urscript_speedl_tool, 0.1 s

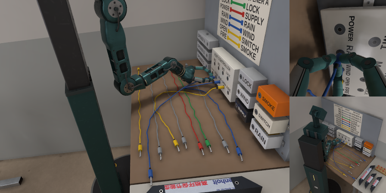R 298 539 1012, 97 22 -12, 13 -84 -52, 9, tips 0 -12 152, 11 6 151, -11 7 151. Base. Camera 605, -6 52 85, 99 11 0

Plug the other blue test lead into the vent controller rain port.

speedl(in_tool([0.011, 0.008, 0.034, 0.00, 0.00, 0.00]), a=5)
rq_move(240)
set_thumb([0.000, 0.000, 0.000])
set_index([0.000, 0.000, 0.000])
set_middle([0.000, 0.000, 0.000])
set_base([0.000, 0.000, 0.00])
